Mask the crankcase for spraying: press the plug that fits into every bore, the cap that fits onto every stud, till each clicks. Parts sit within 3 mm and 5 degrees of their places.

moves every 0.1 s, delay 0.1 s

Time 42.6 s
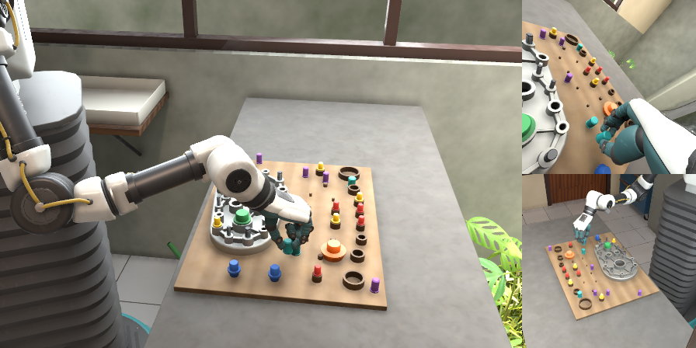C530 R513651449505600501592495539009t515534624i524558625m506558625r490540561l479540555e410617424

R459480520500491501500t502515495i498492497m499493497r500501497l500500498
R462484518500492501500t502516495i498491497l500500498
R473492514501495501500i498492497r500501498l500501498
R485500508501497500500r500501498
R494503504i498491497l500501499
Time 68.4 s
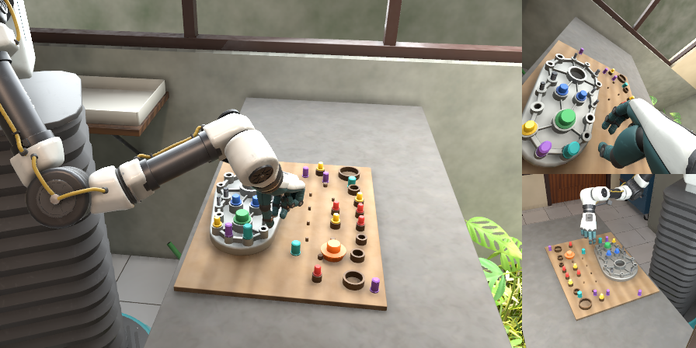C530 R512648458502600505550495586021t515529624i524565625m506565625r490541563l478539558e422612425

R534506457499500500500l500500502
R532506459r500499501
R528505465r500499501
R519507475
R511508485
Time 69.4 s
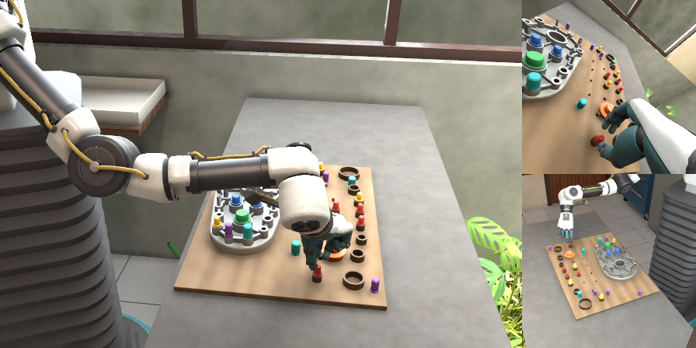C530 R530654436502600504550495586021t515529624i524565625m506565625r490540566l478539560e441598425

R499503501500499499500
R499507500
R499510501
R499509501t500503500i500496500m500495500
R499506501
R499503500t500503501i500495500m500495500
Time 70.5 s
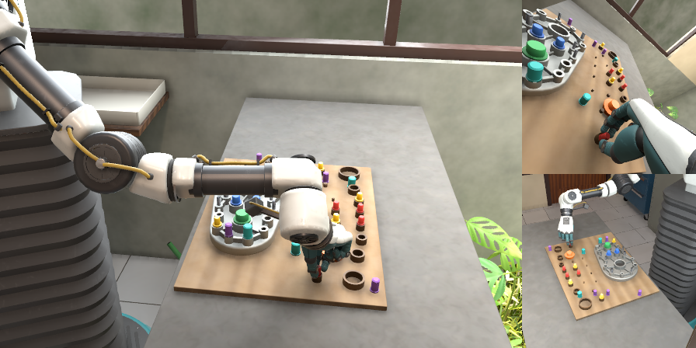C530 R530660436503600504549495587008t515534625i524557626m506556626r490540566l478539560e443597427

R498496501t500506498i499497499m500497498l501500499
R498489501t501513495i498494497m499495496r500500497l501500497
R497480502t501514495
R489475510500496500500r500500497
R480475521501492500500t501513496i499492498m500494498r500500497l501500497
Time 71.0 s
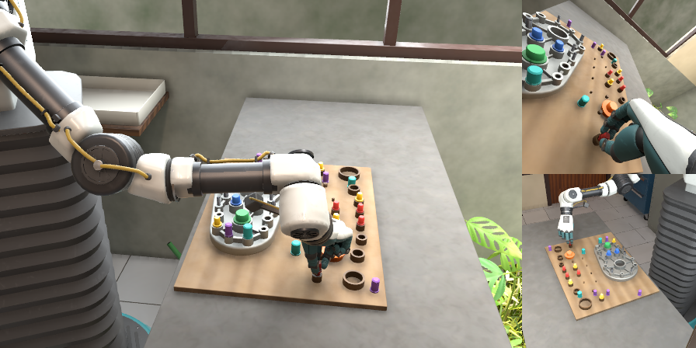C530 R530656436503600504549495587004t515536624i523556625m506554625r490540564l479539557e442598426

R470481530500489500500r500500497
R465485536500487500500t501514495i498491497m500493497r500500497
R462490539500486500500t502516494i498491496r500500497l500500498
R464491539501486501500t502518494i498491496m500492496l500500498
R466493536501487501500r500501498
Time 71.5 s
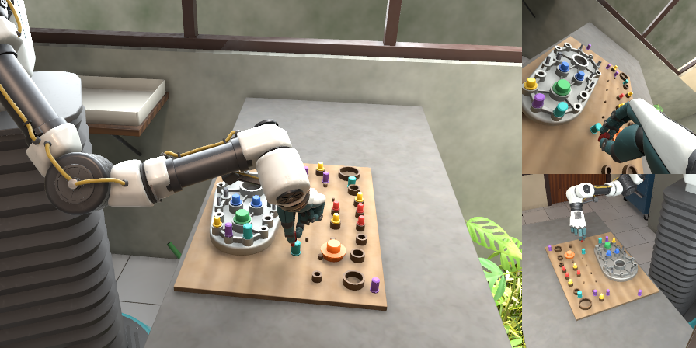C530 R517648449503600504533495594003t515536624i524555626m506554625r491540560l479539554e431605422

R470494532500489501500t502517494m499492496l500501498
R479500522500492500500r499501499
R487504514500495500500
R494504506i497490496r499501499l500501499
hold
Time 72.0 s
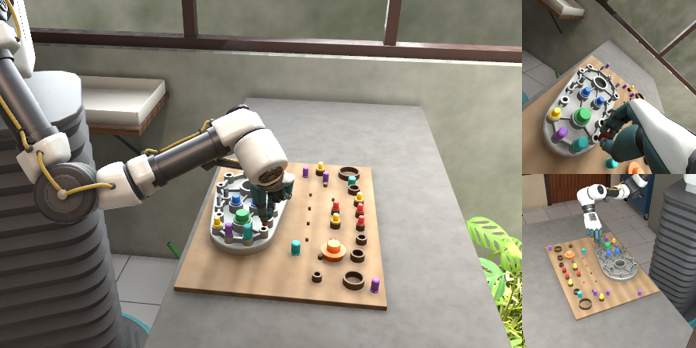C530 R505648462502600505517495598002t515537624i525555625m506553625r490540557l479540552e425611425

hold
R500501502m500494497r500502499l500501500
R500503503
R499506503
R499507501500500500500
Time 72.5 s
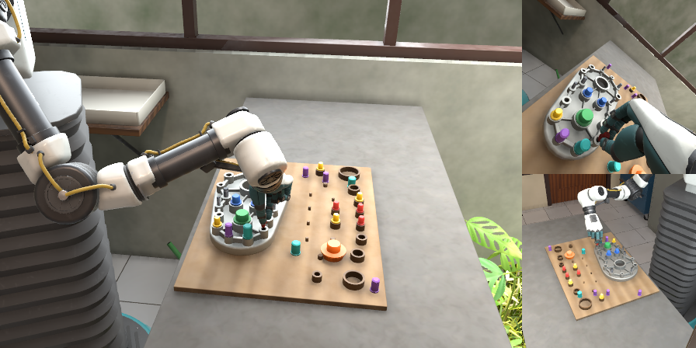C530 R504649463501600505517495598002t515537624i524555625m506553625r490542556l478542551e425611426

R499510501
R499511501
R499512501
R498511502
R498514501
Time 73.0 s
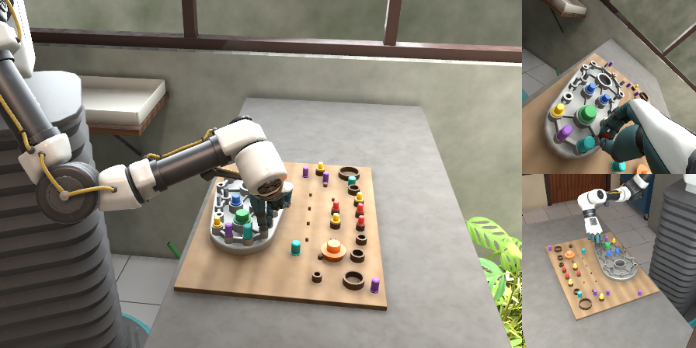C530 R505653463502600505517495598002t515537624i524555625m506552624r490543556l478542551e425612427

R498515501i498492497m500494497
R498514501
hold
R498507500
R498501500
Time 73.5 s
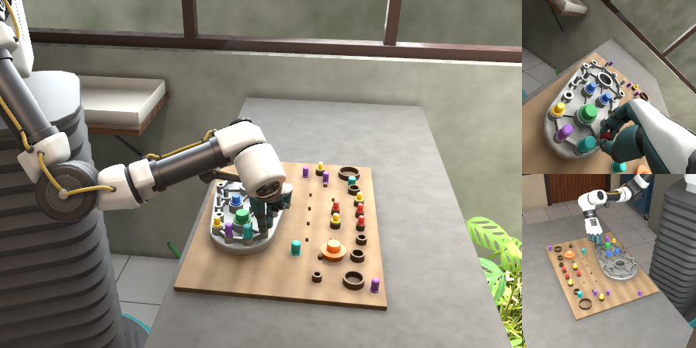C530 R505654463503600505517494598002t515535624i524554625m506551623r490543556l478542551e425612428

R498497501
R498494501
R498493501
hold
hold
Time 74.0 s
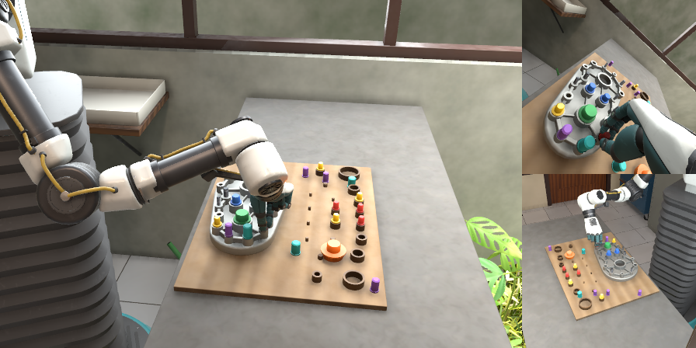C530 R505653463501600505517495598003t515536624i524555625m506552624r490543556l478542551e425612427

R498496502t501513496i498493498m500495498
R498498502t500504499i499498499m500498499
Rt500499500i500501500m500501500
R498497501t500497500i500504500m500504500
R498489501t500496500i500505500m500506500
R501482500t500492499i500510499m500513500r500499502l501498502
R514486493500505500500t500494500i500507500m500513501r500498506l500499503
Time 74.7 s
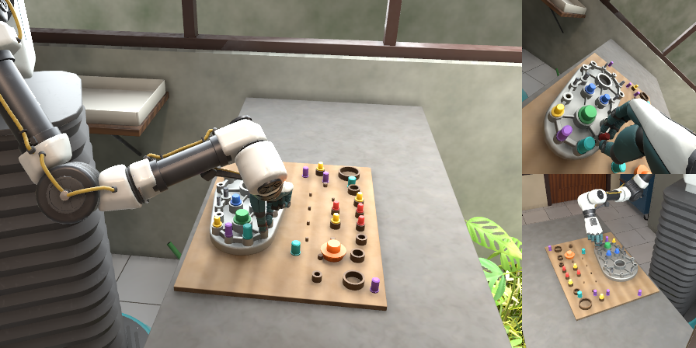C530 R504651463501600505517495598012t515532625i524560626m506557624r490543556l478542551e425611427

R529497487500509500500t500497500m500508501r500499504l501498506
R537508483500512501500t500498500i500503500m500504501r500499503l500499504
R536513485500511500500r500500502
R525515489500508500500l500500502
R514513494r500500502
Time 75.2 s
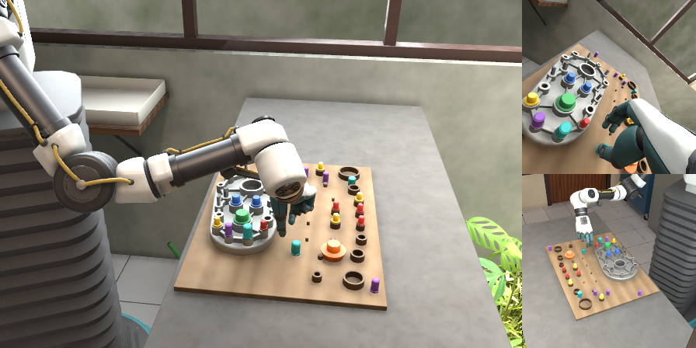C530 R519653457501600506531495595026t515526624i524567625m506568625r490541562l478539557e435606430

R504507499500502499500r500500502
R500502500r500500502l501500501
Rr500500502l501500501
hold
Rl500500501
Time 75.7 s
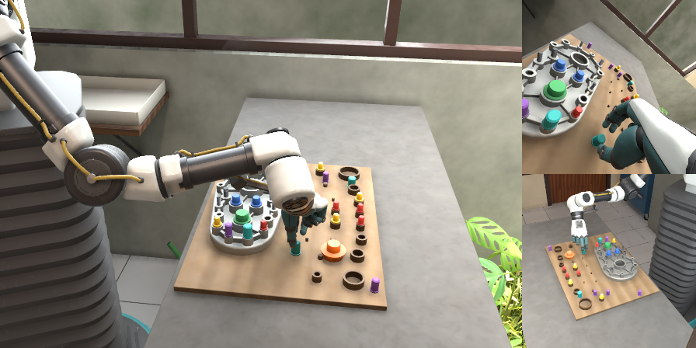C530 R521656456502600506534494594027t515526624i524568625m506568625r490541565l479539559e436606431

R499501501r500499501
R499505500499500500500
R499509500
R499510500
R499508501t500505500i500496500m500495500
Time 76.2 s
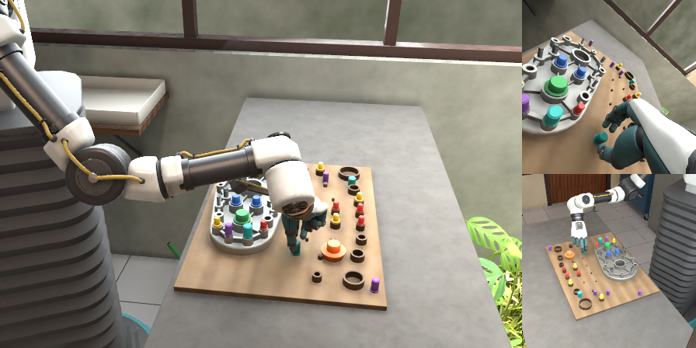C530 R521659456501600505534495594027t515526624i524568625m506568625r490540566l479539560e436606432

R499504501
R499501501i500496500m500495500
Rt500504500i500496500m500495500
Rt500504500i500496500m500495500
Ri500496500m500495500
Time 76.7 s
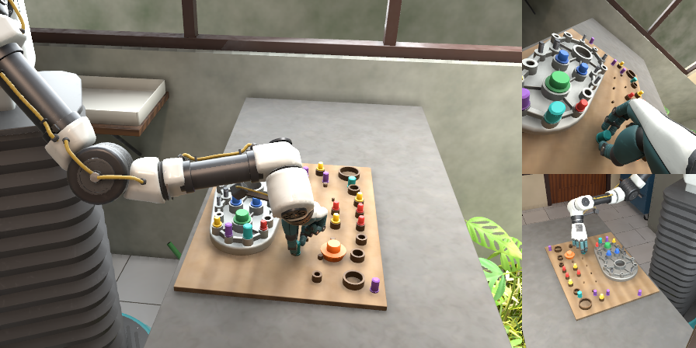C530 R521661456501600505534495594015t515532624i524562625m506561626r490540566l479539560e436606433

Rt500499500i500496500m500494500
Rt500503499i499499500m500498499
R499492500t501510497i499497499m500496498r500501498l500500498
R499481500t502518494i499495498m500495496r500500497
R498473511t502518494i499493497m500493496r500500497l501500497
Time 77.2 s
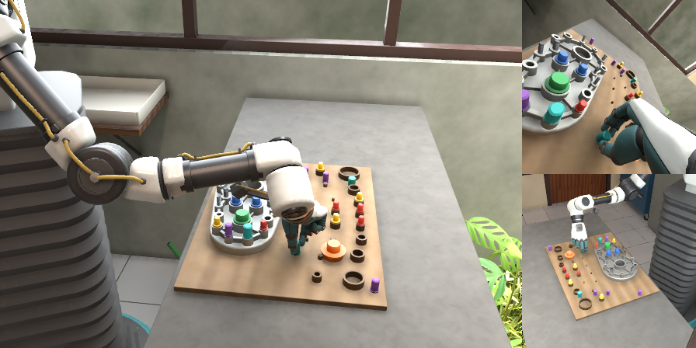C530 R521660456502600505534495594011t515533624i524560625m506558626r490540565l478539559e436606433

R495473530t501516495i498492497m500492496r500500497
R493479548r500500497l501501498
R492483558r500500497l501501498
R492485561r500500497l500500498
R492486562l500500498
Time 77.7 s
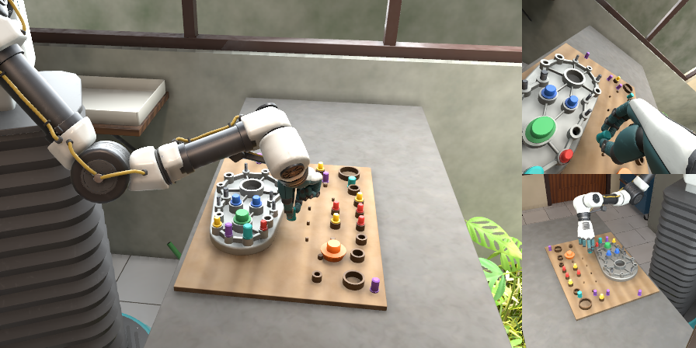C530 R519650474502600505534495594008t515535624i523560625m507558625r490540561l479540555e434609440

R492488561r500501497l500500498
R492488561
R492489559l500501498
R492489557
R493493546r499501499
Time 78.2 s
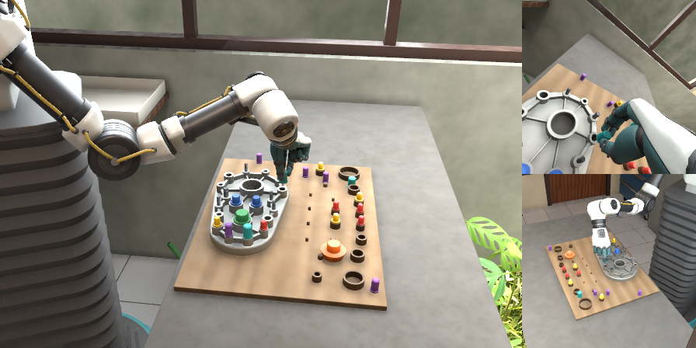C530 R516645503501600505534495594008t515535624i523560625m507558625r490541557l479541552e433611464

R495499532
R497503516
Rr500501499l500501499
R499499502
hold
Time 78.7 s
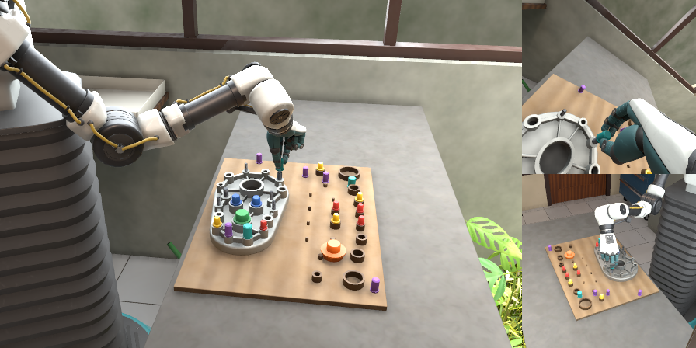C530 R514645514501600505534495594008t515535624i523560625m507558625r490542556l478542551e432610475

hold
R499500501
R499502501
R499505501
R498507501
R498510501
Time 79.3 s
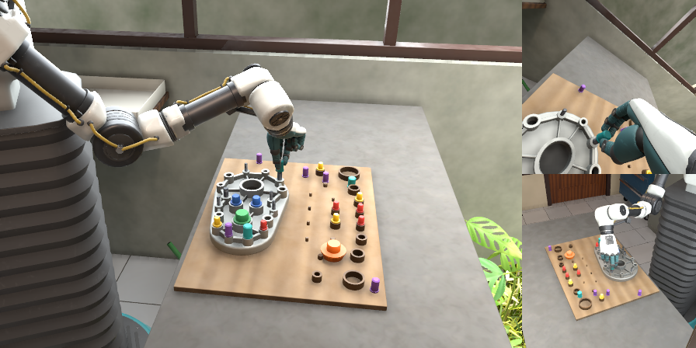C530 R514647515501600505534495594008t515535624i523560625m507558625r490542556l478542551e431610475

R499511500
R499512501
R499511501
R498509501
R498508501
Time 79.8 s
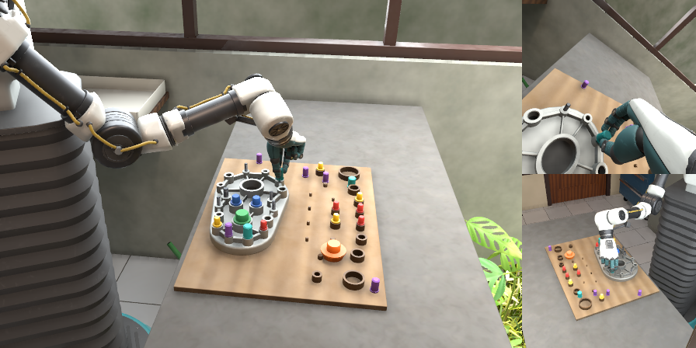C530 R515652515502600505534495594009t515535624i523559625m507558625r490542556l478542551e431610474

R498510501
R498510500
R498509500t500516495i500494498m499493498r500501500
R498507500
R498502500
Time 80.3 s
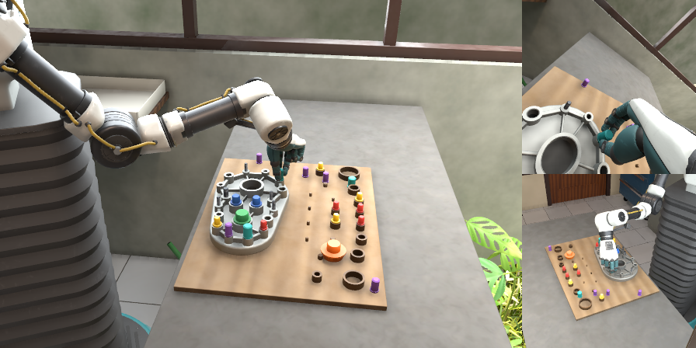C530 R515654515502600505534494594009t515534624i523559625m506557624r490543556l478542551e431610474

R497495501
R497492501
R498490501
R498490501
hold
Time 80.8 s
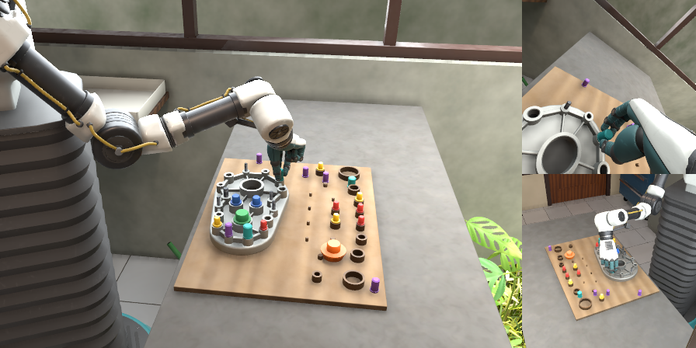C530 R515653514501600505534495594009t515534624i525560625m506558626r490543556l478542551e431611474

hold
hold
hold
R499496502t500508498i499496499m500496498
R499498502t500499500i500499500m500499500
Rt500498500i500502500m500502500
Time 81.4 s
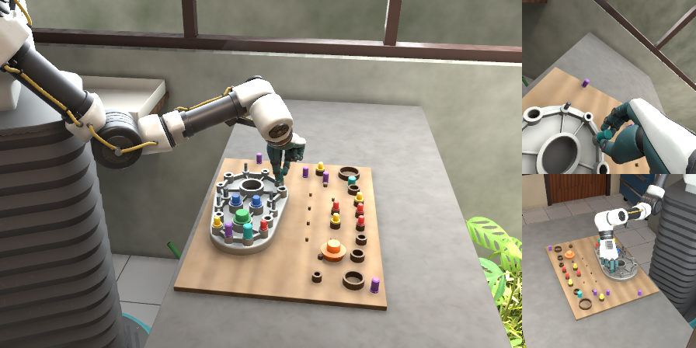C530 R514653514501600505534495594010t514534624i525560625m506558626r490543556l478542551e430611474

R498497501t500497500i500505500m500505500
R499489500t500493500i500509500m500511499r500499502l500499501
R501482498500502500500t501499500i500501500m500504499r500500503
R511482487500508500500t501498500i499500500m500502499r500500504l501497503
R520491475500514500500r500500504l501498505
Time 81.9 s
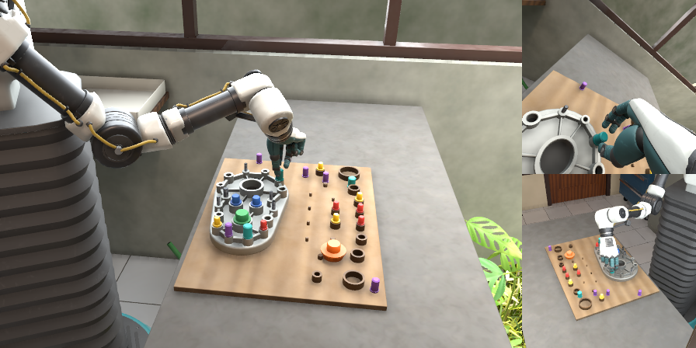C530 R515648514502600505535495593023t515529625i525566625m506566626r490543558l478541552e431610474

R527498466499519500500m501499500r500497506l501499503
R529501465500520499500l500500502
R529503466500520499500l500500502
R528504466500520499500r500500502
R527505466499520500500
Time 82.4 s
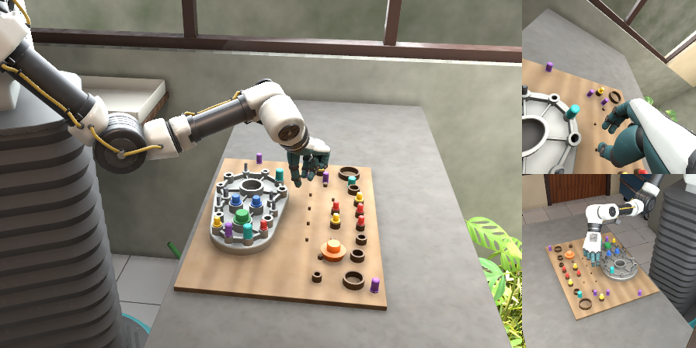C530 R529649498503600504562495578022t515528624i524565625m507565626r490540565l478539557e435609466

R528505466499519499500l500500502
R528504467500519499500
R525505470500518499500
R518507477500514499500l501500501
R511509486499509499500
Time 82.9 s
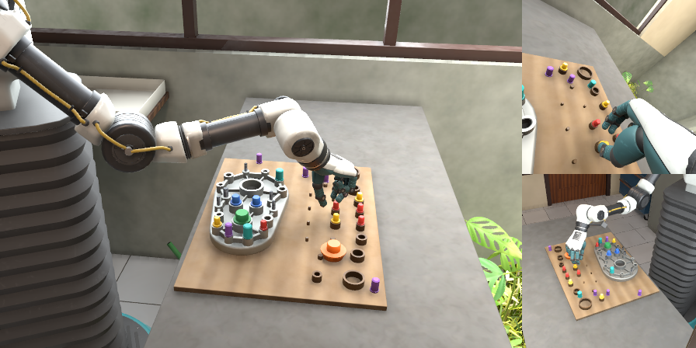C530 R542652482504600503583495555022t515528624i524565625m507565626r490540566l478539559e441605461

R504506494
hold
hold
R498498501500500500500
hold
R498501501
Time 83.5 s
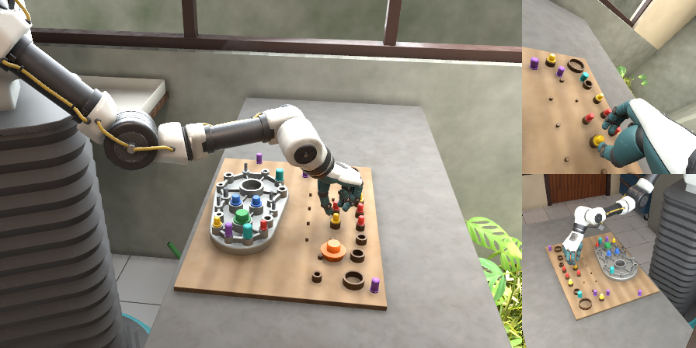C530 R544655480505600503586495550022t515528624i524565625m507565626r490540566l479539559e443604460

R498505500
R498509500
R498510500
R499508501t500505500i500495500m500494500
R499504501500500500500
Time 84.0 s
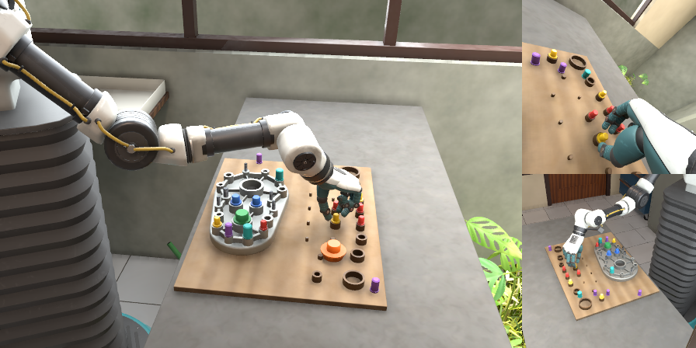C530 R544658479505600503586495550021t515528624i524565625m507565626r490540566l479539559e443604460

R499501501t500505500i500495500m500494500
Rt500505500i500495500m500494500
Rt500505500i500495500m500494500
Rt500505500i500495500m500496500
Rt500500499i500494500m500499499
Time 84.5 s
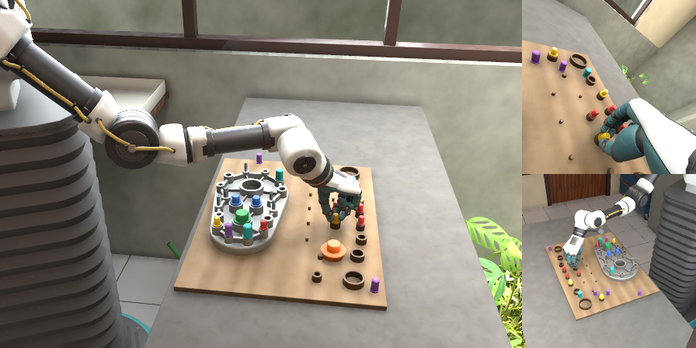C530 R544660479505600503586495550007t515535625i524557626m507557627r490540566l479539559e443604461

Rt500503499i500499499m499496498
R498494500t500510497i499497498m499493497r500500499l500500499
R498484500t501517495i498496497m499491496r500500497l500500497
R492476499500500500500t501515495m500492497
R478474497t501513496r500500497
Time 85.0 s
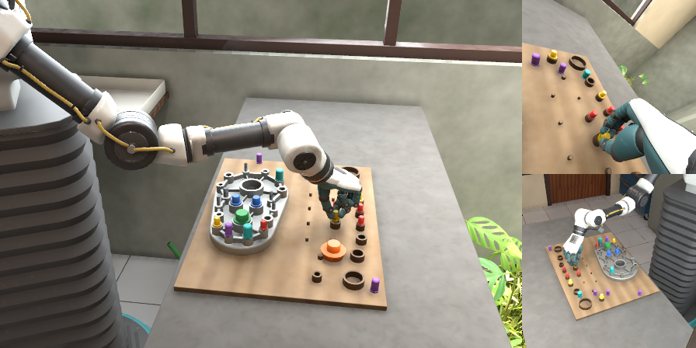C530 R544656479505600503586495550004t516537624i524555625m506556626r490540564l479539557e443604460

R463478494i499494498m500492496r500500497l501501498
R453483492t500515495i499493498m499490495l501501498
R448488491t500516494i498492498r500500497l501501498
R446491491t500518493m499490495r500500497l500500498
R448492492i498493497l500500498
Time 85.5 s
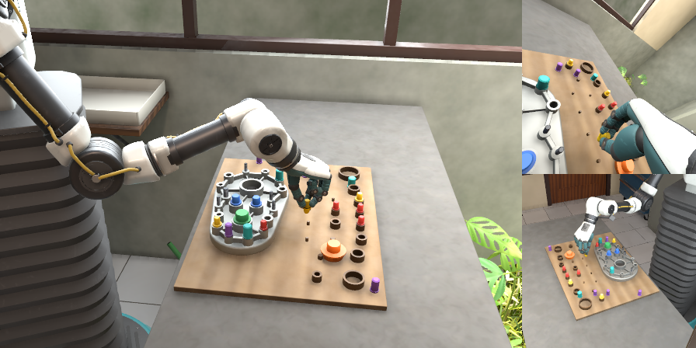C530 R522648475505600503586494550003t516537624i523555626m506556626r490540560l479540554e423618451

R453493493t501517494r500501497l500500498
R462497495
R475503497
R487505499r499501499l500501499
Rt500512496i499495498m500492496
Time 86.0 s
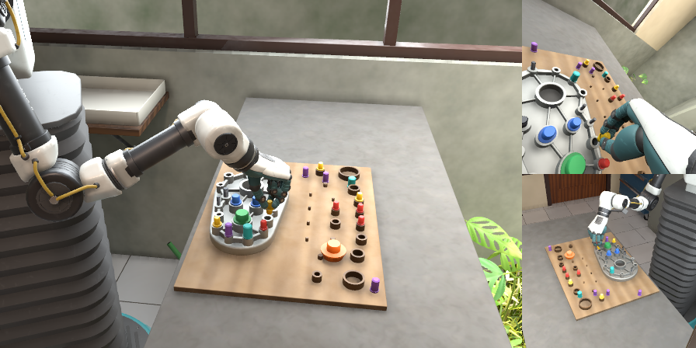C530 R507647473505600503586494550003t516537624i524555625m506556626r490541557l479540552e410622446

R499500501r499501499
Rr500502499
hold
hold
R499501501
R500504502
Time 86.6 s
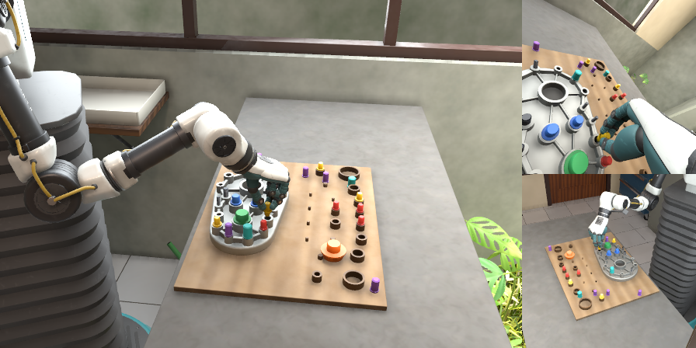C530 R506648473504600503586495550004t516537624i524555625m507556626r490543556l478541551e409623445

R500507502
R500508501
R499510500
R499511500
R499512501
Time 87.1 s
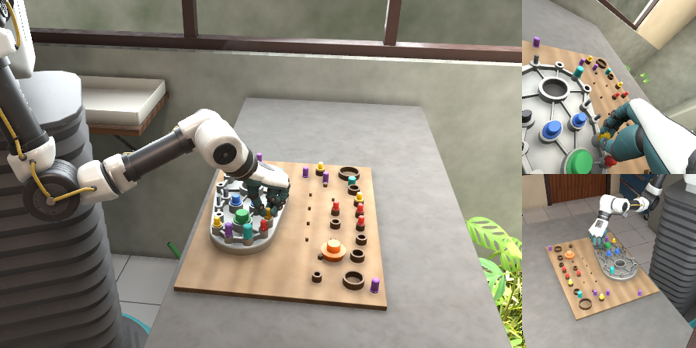C530 R506653473504600503586495550004t516537624i524555625m507556626r490543556l478541551e408623446

R499512501
R498514501t500515494i499495498m499492496
R498515500t500518494i499495498m499492497
R498515500t501519494i498494498m499491497
R498513500
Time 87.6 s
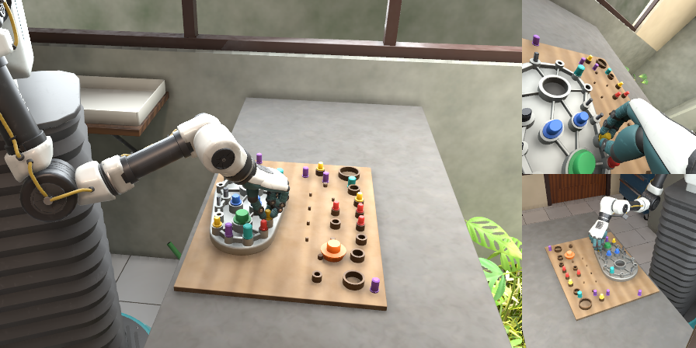C530 R507654473506600503586493550003t515536624i524553624m507555624r490543556l478541551e408623446

R498508500
R498503500
R499499500
R499496500
R499495500
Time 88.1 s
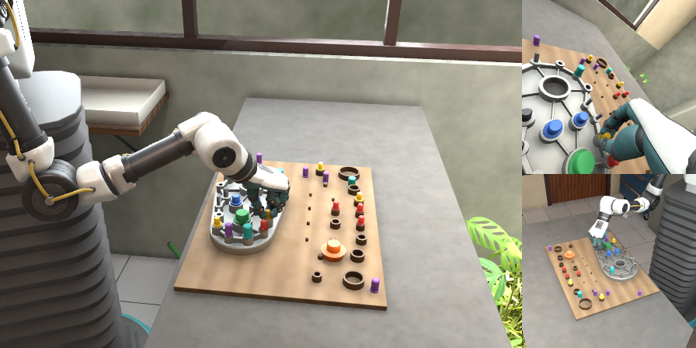C530 R507653473505600503586495550003t516536625i523554625m507556626r490543556l478541551e408623446

Rt501515495l500501500
Rt501513495i499494498m499491496
Rt501515494i499493497m499490495
Rt501517494i498492497m499489495
R499497501t500509498i499496499m500495498
R499498501t500500501i499500500m500500501
Rt500498500i500503500m500503500
